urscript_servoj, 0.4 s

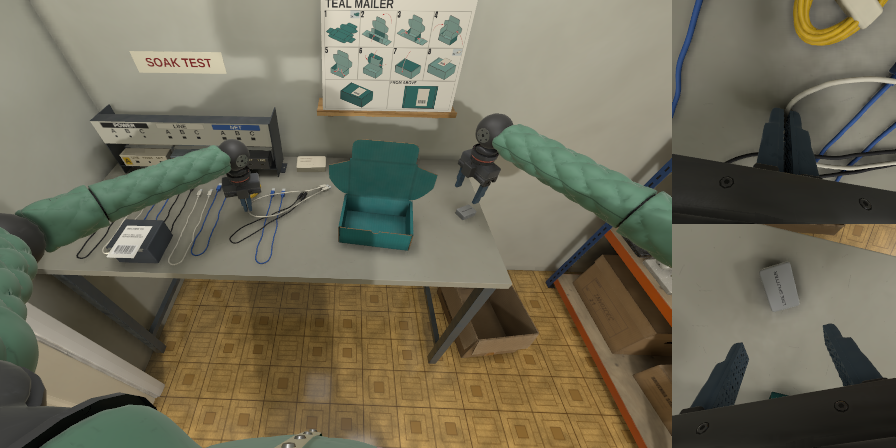R joints 65 39 -71 81 70 -89 97, 895 -261 114, 0 0 -100, -84 -54 0, 72. L joints 49 55 -63 91 67 -84 57, 783 439 28, -2 2 -100, 43 -90 -3, 4. Torso joints 778. Base. Head 10 48. Camera 143 17 735, 65 12 -75, 18 -98 0
servoj([1.1324, 0.6770, -1.2460, 1.4198, 1.2273, -1.5480, 1.6852]) # right
rq_move(88) # right
servoj([0.8630, 0.9538, -1.0986, 1.5830, 1.1634, -1.4660, 1.0024]) # left
rq_move(247) # left
set_torso([0.778])
set_base([0.000, 0.000, 0.0000])
set_head([0.1828, 0.8331])

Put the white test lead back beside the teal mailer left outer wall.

servoj([1.1314, 0.6774, -1.2462, 1.4205, 1.2265, -1.5468, 1.6857]) # right
servoj([0.9380, 0.9165, -1.1068, 1.6950, 1.1854, -1.7227, 1.3371]) # left
rq_move(255) # left
set_torso([0.779])
set_base([0.000, 0.000, 0.0006])
